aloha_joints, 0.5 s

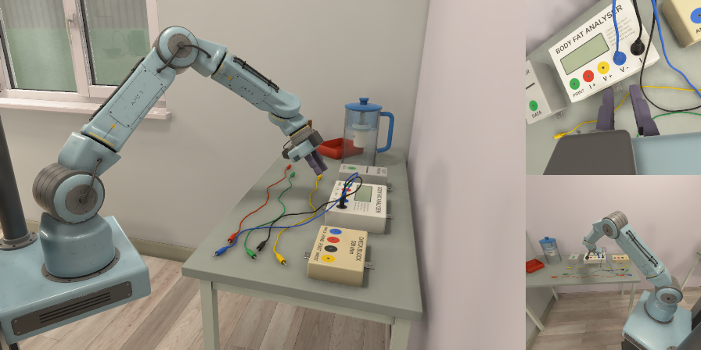R joints -16 41 -27 89 -36 40 75, 682 -117 911, 31 -54 -79, -91 -40 -8, 21. Torso joints 426. Base. Camera -16 -880 1268, 51 78 -35, 84 -55 0
[-0.271, 0.722, -0.472, 1.554, -0.629, 0.692, 1.306, 0.30, 0.426, 0.000, 0.000, 0.000]

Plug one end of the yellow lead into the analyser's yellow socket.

[-0.166, 0.738, -0.318, 1.388, -0.409, 0.874, 1.293, 0.30, 0.426, 0.000, 0.000, 0.000]
